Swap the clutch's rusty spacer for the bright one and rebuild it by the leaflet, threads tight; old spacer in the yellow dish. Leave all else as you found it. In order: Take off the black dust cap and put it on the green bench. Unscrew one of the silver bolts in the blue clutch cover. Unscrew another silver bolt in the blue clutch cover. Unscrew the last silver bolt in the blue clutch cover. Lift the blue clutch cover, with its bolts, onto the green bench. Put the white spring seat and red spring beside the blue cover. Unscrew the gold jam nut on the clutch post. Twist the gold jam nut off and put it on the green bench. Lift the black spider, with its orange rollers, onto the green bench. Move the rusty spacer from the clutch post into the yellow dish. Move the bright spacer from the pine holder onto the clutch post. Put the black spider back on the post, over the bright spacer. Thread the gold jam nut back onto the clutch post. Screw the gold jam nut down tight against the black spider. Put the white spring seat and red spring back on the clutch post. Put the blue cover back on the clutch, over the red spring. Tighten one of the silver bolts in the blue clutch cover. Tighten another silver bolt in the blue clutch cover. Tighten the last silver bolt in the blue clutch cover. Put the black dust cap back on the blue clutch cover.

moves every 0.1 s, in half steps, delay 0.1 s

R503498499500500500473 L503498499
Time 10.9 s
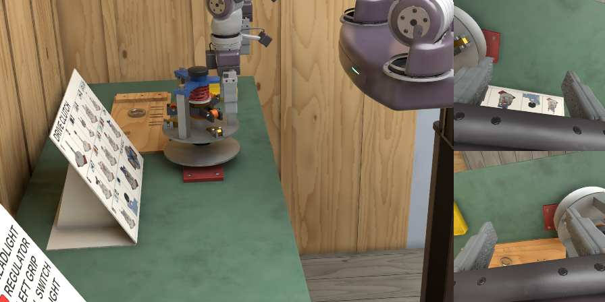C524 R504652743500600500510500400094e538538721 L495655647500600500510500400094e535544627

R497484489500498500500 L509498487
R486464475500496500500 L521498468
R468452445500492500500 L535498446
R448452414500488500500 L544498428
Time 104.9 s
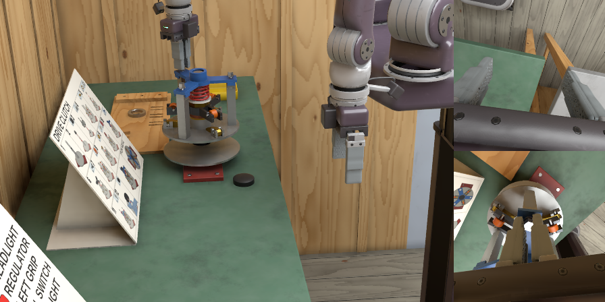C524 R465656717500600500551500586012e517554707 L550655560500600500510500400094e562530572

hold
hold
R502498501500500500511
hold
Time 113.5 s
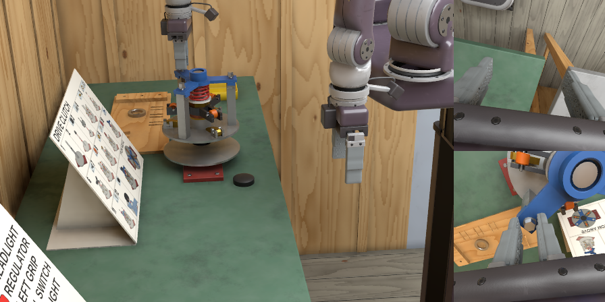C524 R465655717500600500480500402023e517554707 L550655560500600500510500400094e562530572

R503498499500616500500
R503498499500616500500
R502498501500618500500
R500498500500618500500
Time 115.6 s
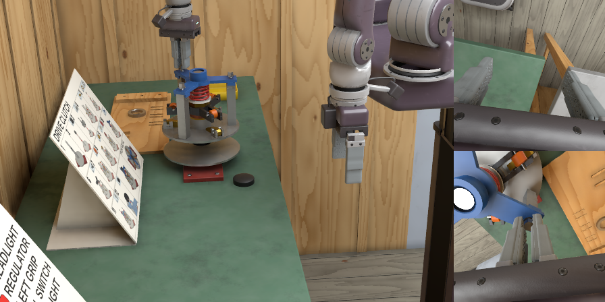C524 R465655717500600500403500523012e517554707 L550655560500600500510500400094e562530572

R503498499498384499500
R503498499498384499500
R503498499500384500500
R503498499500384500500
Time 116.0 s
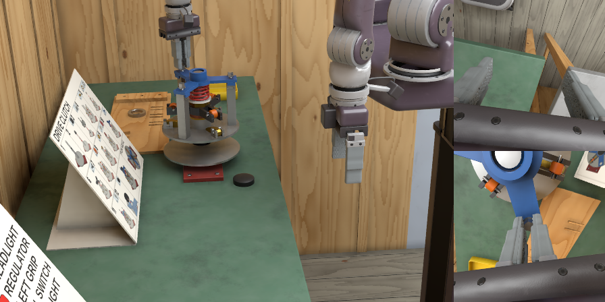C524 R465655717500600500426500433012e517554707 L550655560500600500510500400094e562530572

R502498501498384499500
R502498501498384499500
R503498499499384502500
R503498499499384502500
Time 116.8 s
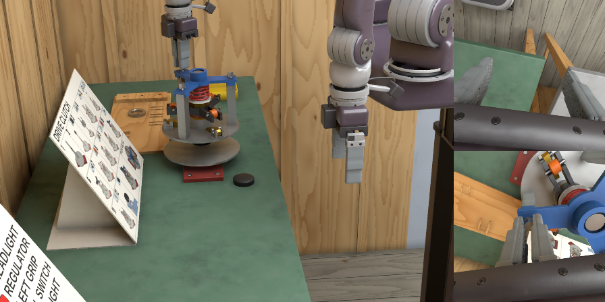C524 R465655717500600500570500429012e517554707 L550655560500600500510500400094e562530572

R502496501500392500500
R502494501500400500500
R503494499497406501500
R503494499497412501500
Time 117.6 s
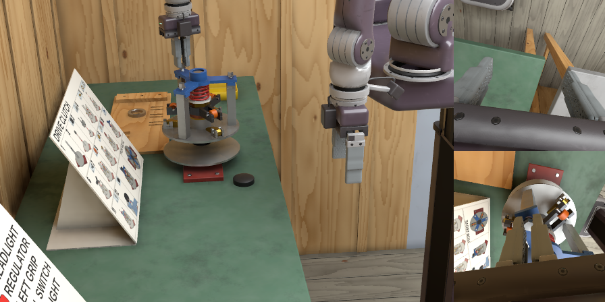C524 R465654717500600500591500542012e517553707 L550655560500600500510500400094e562530572

R503502499
R503504499
hold
R502500501
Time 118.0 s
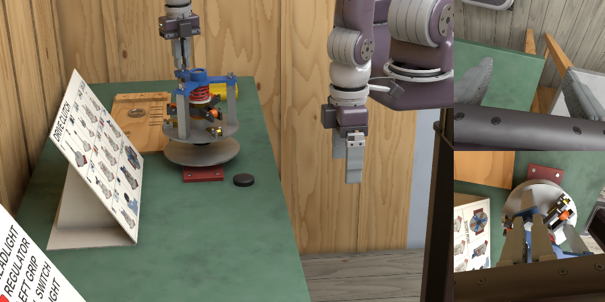C524 R465655717500600500591500541012e517554706 L550655560500600500510500400094e562530572

hold
hold
R502498501500500500515
hold
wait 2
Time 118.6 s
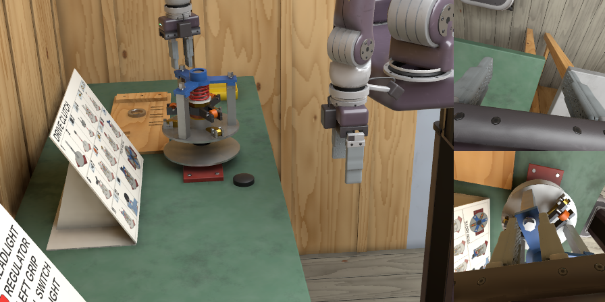C524 R465655717500600500591500541027e517554707 L550655560500600500510500400094e562530572

R504488497499504502500
R505470496499512502500
R515458481500534500535
R532456456501568498500
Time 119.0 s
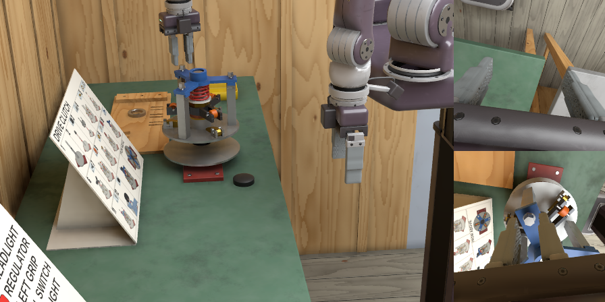C524 R465651716499600500594501535027e518552706 L550655560500600500510500400094e562530572

R543464435501590498500
R550478427500596500500
R540498440500582500500
R527518465499554497500
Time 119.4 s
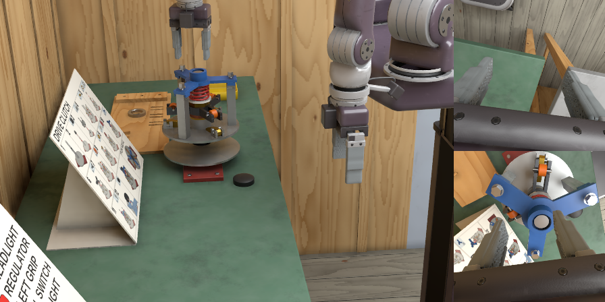C524 R475646702499600501594501467062e526542698 L550655560500600500510500400094e562530572

R512522486499526497500
R504512497498510499500
hold
R504498500
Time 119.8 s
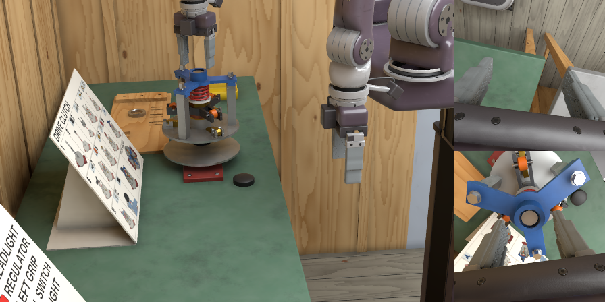C524 R476649700500600500589500455062e525543697 L549655560500600500510500400094e561530572

hold
R503508499
R503524499
R503536499
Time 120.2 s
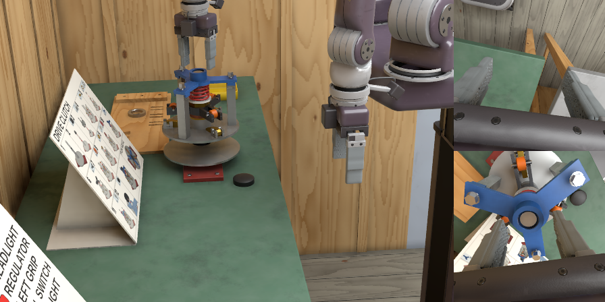C524 R476650700500600500589500455062e525543697 L550655560500600500510500400094e562530572

R502536501
R502524501
R504510500
hold
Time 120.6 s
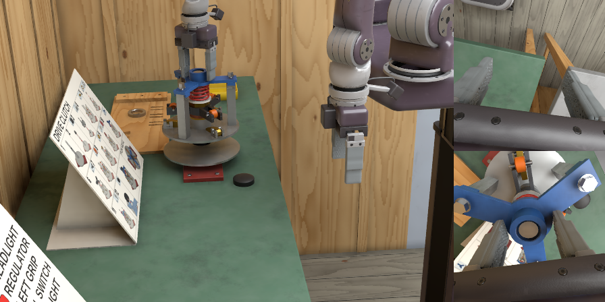C524 R476657700500600500589500455062e522548697 L550655560500600500510500400094e562530572

R502498501
hold
R500498500500500500460
R502498501500500500460
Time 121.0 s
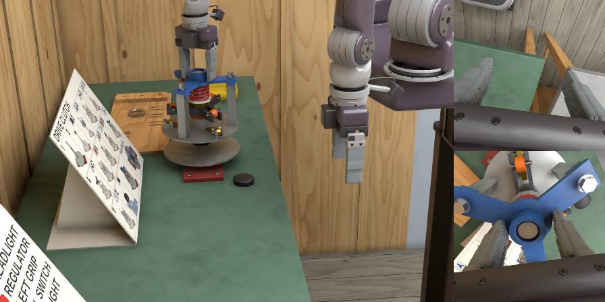C524 R476657700500600500589500455062e522548697 L550655560500600500510500400094e562530572

R502498501500500500460
R504498500500500500490
R504496500500500500490
R504492500500500500490
R504486500
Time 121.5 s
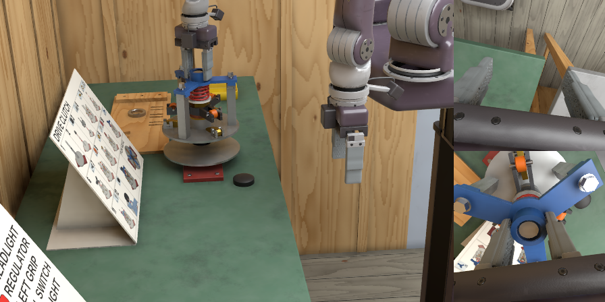C524 R476657700500600500589500455044e522548697 L550655560500600500510500400094e562530572

R504482500
R504486500
hold
hold
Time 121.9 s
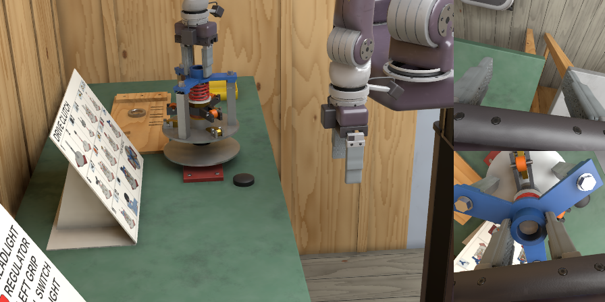C524 R476655700500600500589500455044e523546697 L550655560500600500510500400094e562530572

R503468499
R503442499
R503432490
R500434473
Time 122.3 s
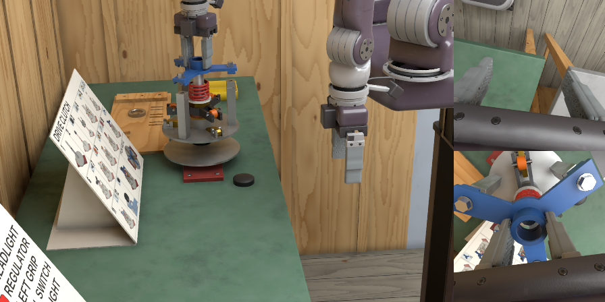C524 R476646699500600500589500455044e527541696 L550655560500600500510500400094e562530572

R494446438500498500500
R487462403
R486488380500498500500
R487512374
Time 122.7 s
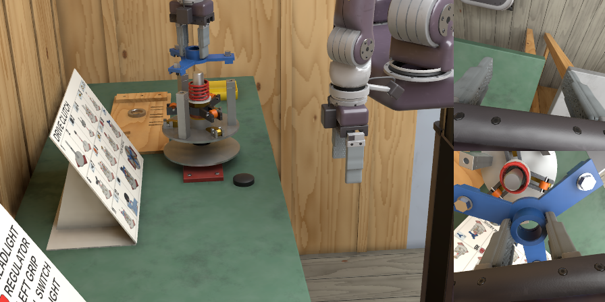C524 R474639681500600501590500456044e529539687 L550655560500600500510500400094e561530572

R489536379
R491558387497498501500
R492578403
R493596418499498502500
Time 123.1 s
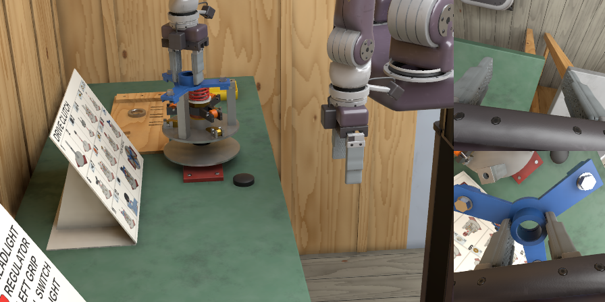C524 R472648659500600501590500457044e524546677 L550655560500600500510500400094e562530572

R495608436499498502500
R496616451
R499622468497498501500
R500626482
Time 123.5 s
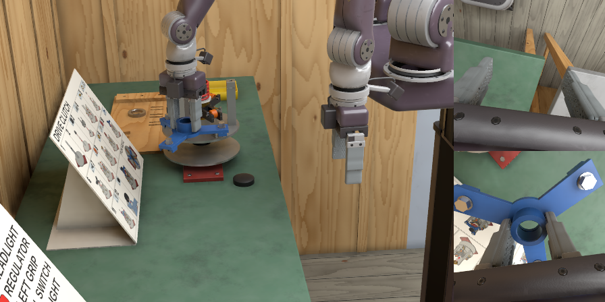C524 R470672646501600501591500458044e516563666 L550655560500600500510500400094e562530572

R501626494
R502624501499498502500
R503606506
R503586508
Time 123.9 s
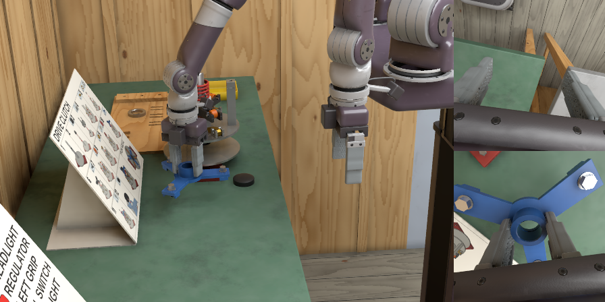C524 R470699644501600500591499459044e511586663 L550655560500600500510500400094e562530572

R502556505
R503532504
R501514503
hold
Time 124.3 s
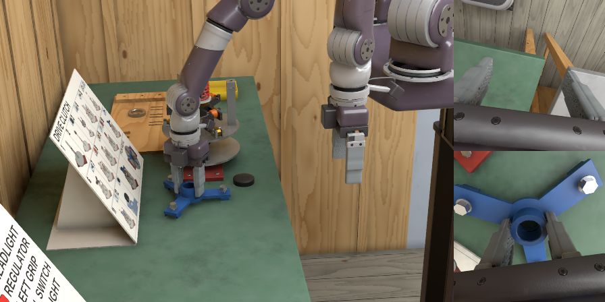C524 R470709645500600500591500459044e510598663 L550655560500600500510500400094e562530572

hold
hold
R503508504500500500518
hold
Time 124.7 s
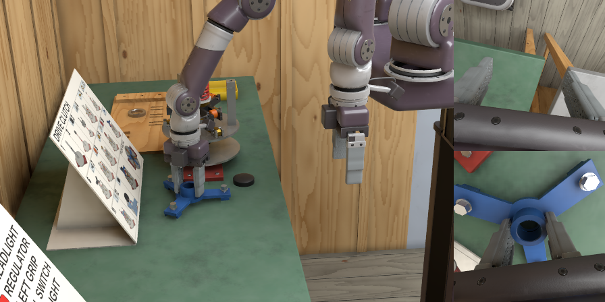C524 R470709645500600500591500459046e510598663 L550655560500600500510500400094e561530572

hold
hold
R502488501
R502460501
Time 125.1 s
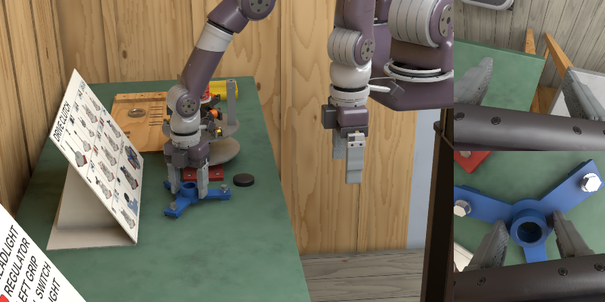C524 R470710645500600500591500459062e510599663 L550655560500600500510500400094e562530572

R503426504500516500512
R503394508500548500500
R503376515500572500500
R505370525500584500500
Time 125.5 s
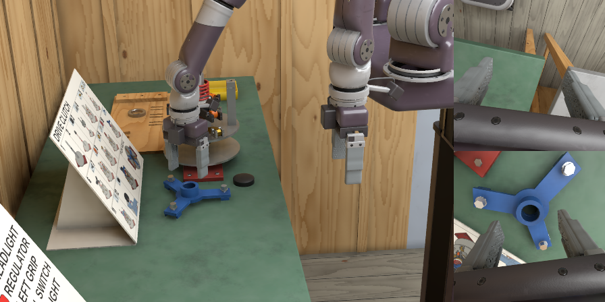C524 R470689646499600500575501434074e512579664 L550655560500600500510500400094e562530572

R507372538501586498500
R507374551499588497500
R507382569499590497500
R510396584502588496500
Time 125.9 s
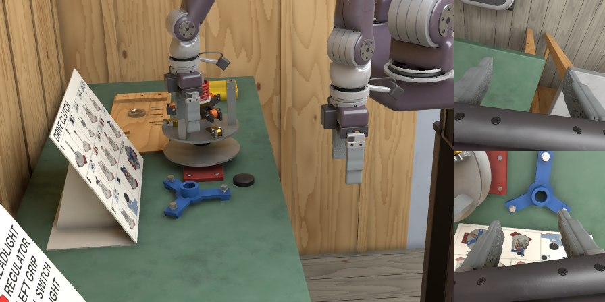C524 R471666654499600499528499404074e517561670 L550655560500600500510500400094e562530572

R514410600502588496500
R514426611501588498500
R515446623501590498500
R516470630501588498500
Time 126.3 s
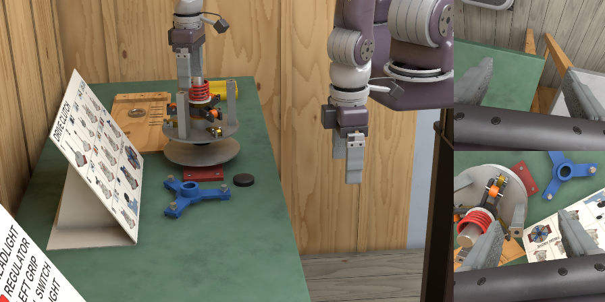C524 R474647679499600499457499410074e525543686 L550655560500600500510500400094e562530572

R516496621501582498500
R513524597503570499500
R509544561503548499500
R506552528503524499500
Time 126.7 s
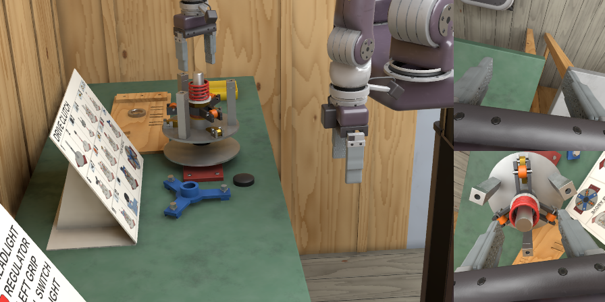C524 R476650698500600499420499439074e526543695 L550655560500600500510500400094e561530572

R503542508
R504520502
hold
hold
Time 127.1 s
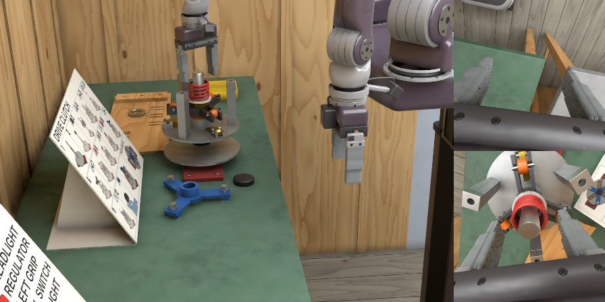C524 R476657700500600500417500444074e522548697 L550655560500600500510500400094e562530572

hold
R499518502500502500500
R498536504
R500548504
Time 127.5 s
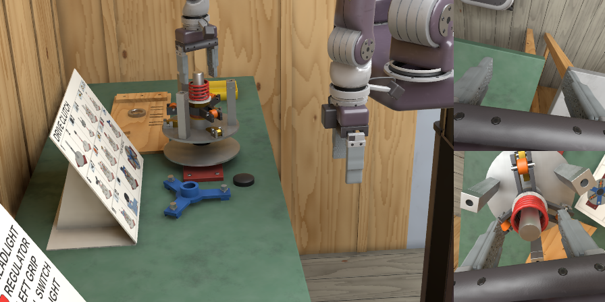C524 R476659700500600500417500445074e521549697 L550655560500600500510500400094e562530572

R501552503
R504548500
R503536499
R503518499
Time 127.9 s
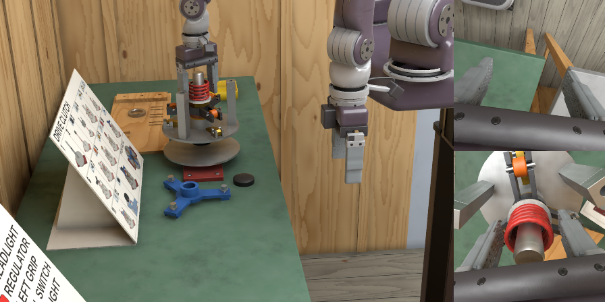C524 R476671700500600500417500445074e516557698 L550655560500600500510500400094e562530572

R502504501
hold
R502498501500500500460
R502498501500500500460
R502498501500500500460
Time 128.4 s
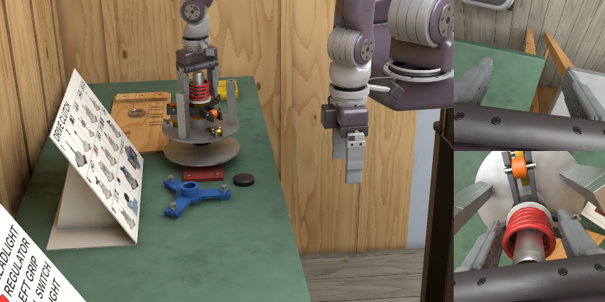C524 R476672700500600500417500445074e516558698 L550655560500600500510500400094e562530572

R502498501500500500490
R502498501500500500490
R502498501500500500490
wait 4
R502472501
R502444501
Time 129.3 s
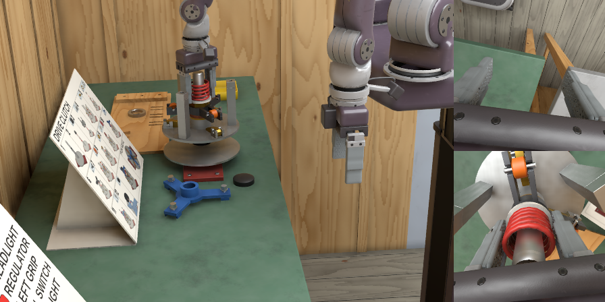C524 R476671700500600500417500445059e517556698 L550655560500600500510500400094e562530572

R502418501
R503406499
R505414491
R505434478498498499500
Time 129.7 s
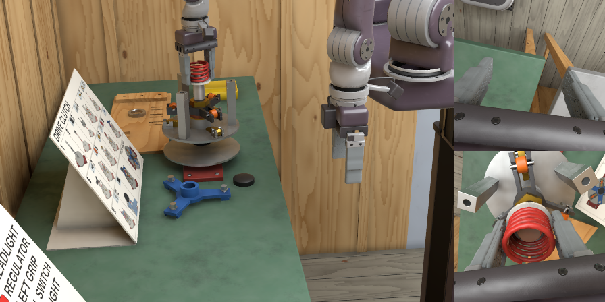C524 R476654700499600500417500445059e524545697 L550655560500600500510500400094e562530572

R507468447500494500500
R512500416500492500500
R514530395500490500500
R516548387498490499500
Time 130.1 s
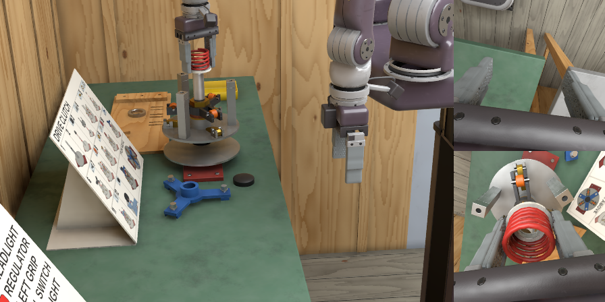C524 R477649690500600500419500442059e526543691 L550655560500600500510500400094e561530572

R518560388498490499500
R519568390497488501500
R516572396496488503500
R515576397497490501500
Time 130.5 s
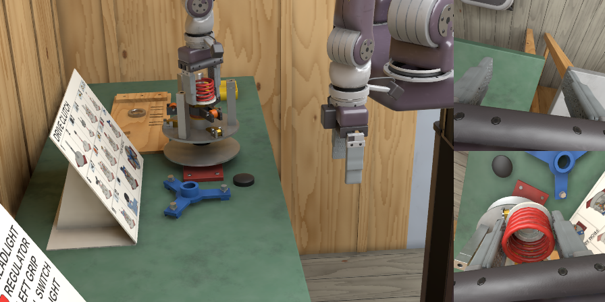C524 R480662666501600501423501436059e522551677 L550655560500600500510500400094e562530572

R516578400499490502500
R515582402499490502500
R514588408497490501500
R514594413497488501500
